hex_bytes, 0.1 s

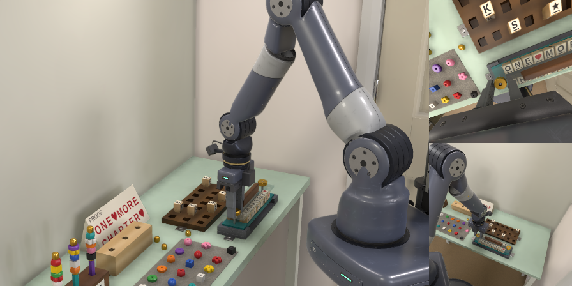R 64 772 1599, 0 100 0, 48 0 88, 30. Base. Camera 836, 1 35 94, 100 -2 0

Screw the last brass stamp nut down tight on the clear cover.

800800800800800800A44800800800
